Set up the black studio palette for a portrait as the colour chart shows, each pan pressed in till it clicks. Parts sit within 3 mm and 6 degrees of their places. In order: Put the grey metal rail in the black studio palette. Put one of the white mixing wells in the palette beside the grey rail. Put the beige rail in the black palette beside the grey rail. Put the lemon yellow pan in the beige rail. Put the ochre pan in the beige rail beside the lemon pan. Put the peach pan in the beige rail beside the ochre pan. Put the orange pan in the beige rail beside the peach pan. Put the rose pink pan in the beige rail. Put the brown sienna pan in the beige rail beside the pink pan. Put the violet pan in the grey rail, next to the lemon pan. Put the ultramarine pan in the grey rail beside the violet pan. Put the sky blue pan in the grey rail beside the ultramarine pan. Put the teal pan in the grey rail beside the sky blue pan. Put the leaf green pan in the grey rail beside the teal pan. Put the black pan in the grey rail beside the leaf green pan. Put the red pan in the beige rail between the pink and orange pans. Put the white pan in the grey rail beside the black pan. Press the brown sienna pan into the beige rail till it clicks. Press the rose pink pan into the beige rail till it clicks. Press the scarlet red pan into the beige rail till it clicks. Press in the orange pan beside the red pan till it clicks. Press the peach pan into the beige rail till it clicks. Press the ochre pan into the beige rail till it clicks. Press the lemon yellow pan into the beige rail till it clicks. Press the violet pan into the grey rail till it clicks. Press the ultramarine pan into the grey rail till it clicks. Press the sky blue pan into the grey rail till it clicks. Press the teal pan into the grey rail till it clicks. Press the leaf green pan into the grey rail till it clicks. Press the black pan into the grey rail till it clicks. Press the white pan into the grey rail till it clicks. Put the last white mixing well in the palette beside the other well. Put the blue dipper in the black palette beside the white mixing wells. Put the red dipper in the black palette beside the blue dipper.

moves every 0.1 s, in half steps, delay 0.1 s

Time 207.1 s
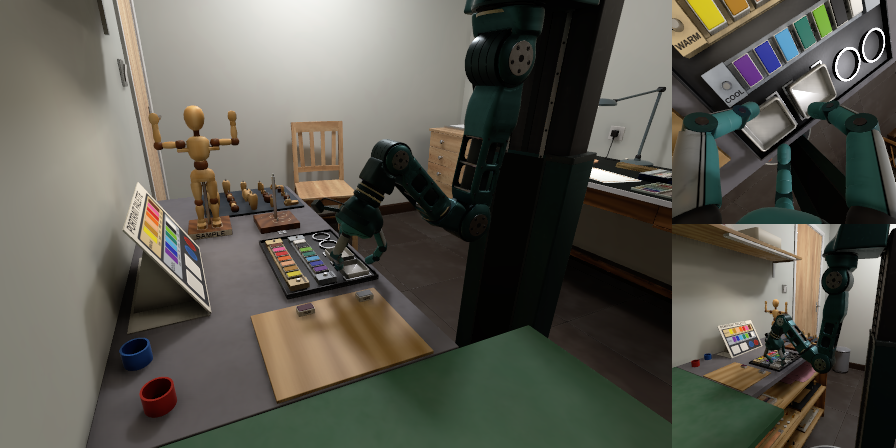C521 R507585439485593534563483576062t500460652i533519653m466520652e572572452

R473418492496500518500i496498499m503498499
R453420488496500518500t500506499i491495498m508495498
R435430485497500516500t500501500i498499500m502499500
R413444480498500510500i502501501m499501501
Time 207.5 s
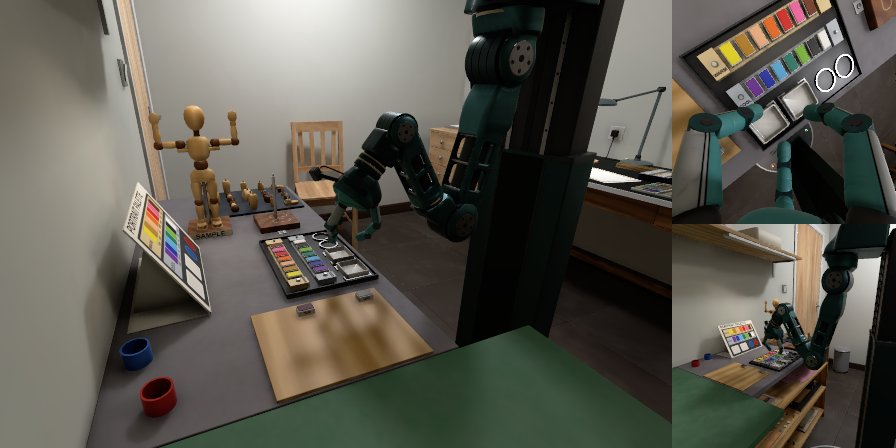C521 R500569437474591532564492576049t500466652i527515652m472516651e559569446

R398458478
R387470473501500498500
R386478472501500492500
R387486473502500486500
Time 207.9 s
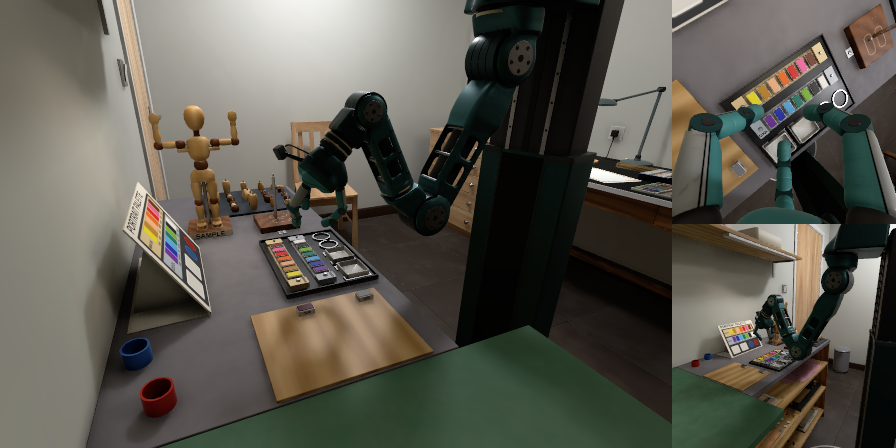C521 R482562433472591531565493576054t500464652i530517653m470518652e544562442

R397494477504500482500
R418498482503500484500
R445500487503500488500
R473500492501500494500
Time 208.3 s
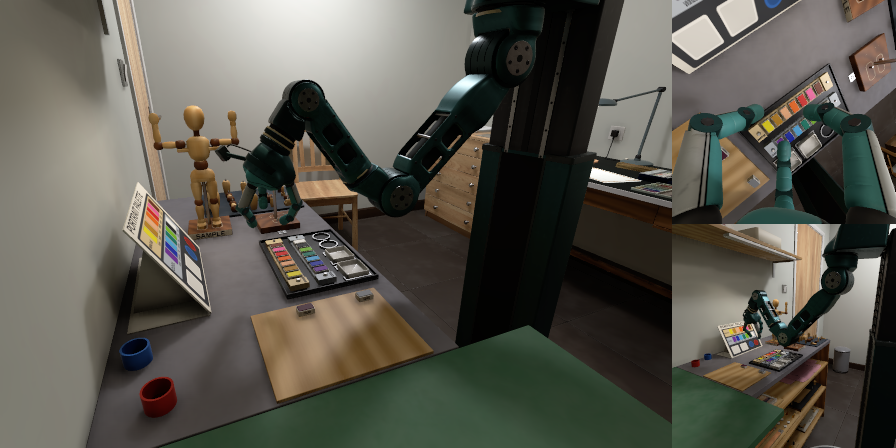C521 R460560428485593534563483575054t500464652i530517653m470518652e525548437

R491500496
hold
hold
R500502500
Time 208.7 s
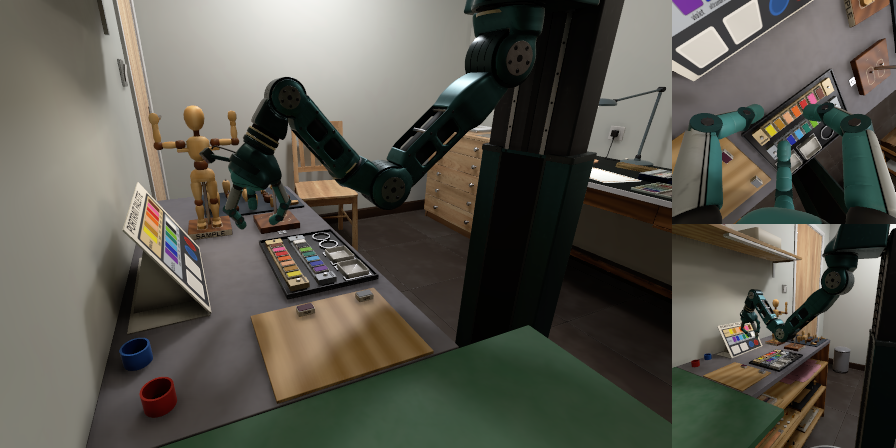C521 R458560427486593534563482575054t500464652i530517653m470518652e524546437

R500510500e500510500
R500524500e500524500
R502540501e500540500
R500552500e502548501
